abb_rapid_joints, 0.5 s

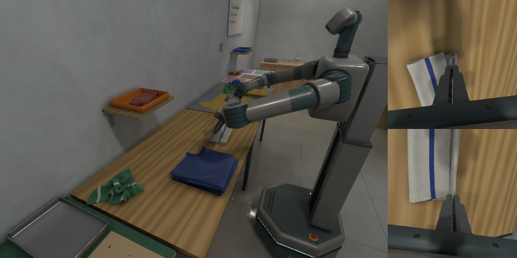R joints 64 36 -80 109 -134 75 -18, 655 -118 828, 43 15 -89, 90 -1 43, 4. L joints 76 36 -98 113 46 -70 1, 636 124 827, 44 -9 -89, 89 11 43, 4. Torso joints 709. Base. Camera 257 1233 1479, 38 -79 -48, -90 -43 -1
T_ROB_R: MoveAbsJ [63.7,36.0,-80.2,108.8,-133.8,74.5,-17.8], vmax, fine, tool0;
T_ROB_R: g_MoveTo 3.7;
T_ROB_L: MoveAbsJ [75.8,36.0,-98.1,112.6,46.2,-70.5,1.4], vmax, fine, tool0;
T_ROB_L: g_MoveTo 4.0;
Set_torso [709.0];
Set_base [0.0,0.0,0.0];

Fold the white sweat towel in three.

T_ROB_R: MoveAbsJ [53.9,39.1,-83.6,121.2,-160.1,75.7,-5.0], vmax, fine, tool0;
T_ROB_R: g_MoveTo 1.5;
T_ROB_L: MoveAbsJ [66.7,36.3,-102.1,123.9,18.8,-80.2,16.0], vmax, fine, tool0;
T_ROB_L: g_MoveTo 1.1;
Set_base [0.0,0.2,0.0];
